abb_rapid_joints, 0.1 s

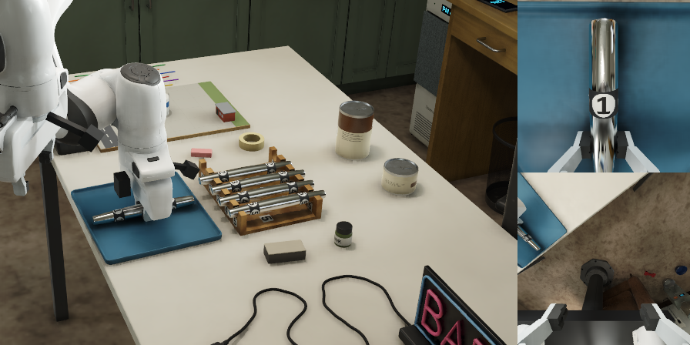R joints 24 10 3 117 -1 53 28, 576 -95 258, 0 0 -100, 0 -100 0, 80. L joints 9 41 7 109 -9 30 57, 656 193 19, 0 0 -100, 58 -82 0, 24. Camera 1061 -1130 924, -12 85 -51, 98 17 5
T_ROB_R: MoveAbsJ [24.3,9.9,3.1,117.0,-0.7,53.1,27.7], vmax, fine, tool0;
T_ROB_R: g_MoveTo 80.0;
T_ROB_L: MoveAbsJ [8.9,41.0,6.5,109.4,-8.8,30.2,56.9], vmax, fine, tool0;
T_ROB_L: g_MoveTo 24.2;

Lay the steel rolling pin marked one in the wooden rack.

T_ROB_R: MoveAbsJ [24.3,9.8,3.1,117.1,-0.7,53.1,27.7], vmax, fine, tool0;
T_ROB_L: MoveAbsJ [8.5,39.7,6.7,109.6,-8.6,31.2,56.4], vmax, fine, tool0;
T_ROB_L: g_MoveTo 0.0;
